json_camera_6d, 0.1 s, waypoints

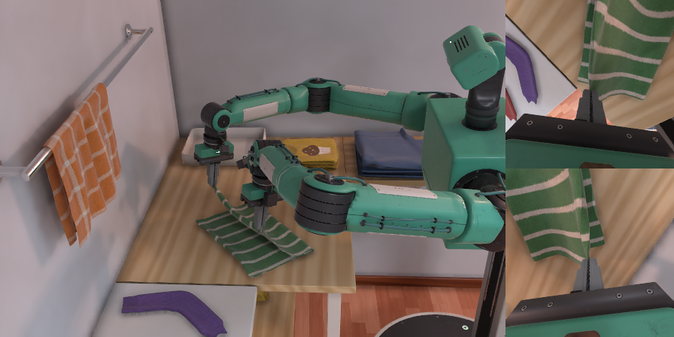R -123 37 1670, -8 90 44, -85 16 -50, 2. L 19 148 1470, -9 89 44, 85 -16 50, 2. Base. Camera 1807, -6 -86 -51
{"right": {"position": [-0.123, 0.037, 1.670], "rotation": [0.518, 0.415, -0.748, -0.851, 0.163, -0.499], "gripper": 0.002}, "left": {"position": [0.019, 0.148, 1.470], "rotation": [-0.515, -0.420, 0.747, 0.852, -0.158, 0.499], "gripper": 0.002}, "base": [0.000, 0.000, 0.000]}

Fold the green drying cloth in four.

{"right": {"position": [-0.135, -0.033, 1.638], "rotation": [0.491, 0.423, -0.762, -0.830, -0.038, -0.556], "gripper": 0.001}, "left": {"position": [-0.002, 0.083, 1.433], "rotation": [-0.487, -0.434, 0.758, 0.829, 0.044, 0.557], "gripper": 0.002}, "base": [0.001, 0.000, 0.000]}
